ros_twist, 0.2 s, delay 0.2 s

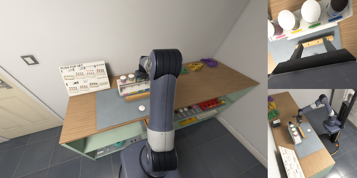R 606 -106 212, 27 0 -96, 1 -100 0, 71. Base. Head -17 46. Camera 19 130 743, 67 -20 -72, -28 -96 0

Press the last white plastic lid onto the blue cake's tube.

twist: {linear: {x: -0.184, y: 0.041, z: -0.143}, angular: {x: 0.00, y: 0.00, z: 0.00}}
gripper: {position: 0.071}
cmd_vel: {linear: {x: 0.000, y: 0.000}, angular: {z: 0.00}}
head: {pan: 0.00, tilt: 0.00}
